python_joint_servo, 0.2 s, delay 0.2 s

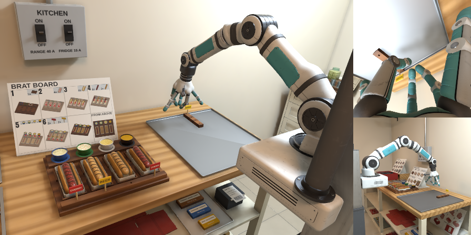R joints -2 52 72 0 46 1, 766 21 133, 17 1 -98, 98 0 17, 15, tips 0 -15 147, 112 -36 130, 9 13 146, -9 12 147, -112 -36 129. Torso joints 762. Base. Camera -286 757 688, 74 -51 -44, -53 -84 9
arm.servo_j([-0.027, 0.909, 1.252, 0.007, 0.801, 0.017])
arm.gripper.move(0.015)
arm.move_thumb(0.000, -0.015, 0.147)
arm.move_index(0.112, -0.036, 0.130)
arm.move_middle(0.009, 0.013, 0.146)
arm.move_ring(-0.009, 0.012, 0.147)
arm.move_little(-0.112, -0.036, 0.129)
torso.move(0.762)
base.move(0.000, 0.000, 0.000)

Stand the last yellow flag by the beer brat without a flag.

arm.servo_j([0.086, 1.090, 0.929, 0.026, 0.926, -0.109])
arm.move_index(0.114, -0.037, 0.128)
arm.move_middle(0.009, 0.012, 0.147)
